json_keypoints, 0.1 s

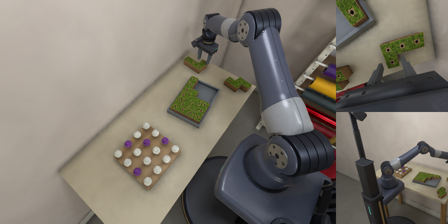R 563 -394 63, 1 0 -100, 100 -10 1, 51. Base. Camera 228 332 770, 33 -40 -86, -78 -63 -1
{"arm": {"points": [562.1, -394.3, 183.3, 527.6, -390.4, 63.1, 598.1, -397.4, 63.5]}, "base": [0.0, 0.0, 0.000]}

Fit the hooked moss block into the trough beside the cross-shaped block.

{"arm": {"points": [562.3, -393.1, 181.3, 528.1, -389.9, 61.0, 598.6, -396.8, 61.7]}, "base": [0.0, -0.1, 0.000]}
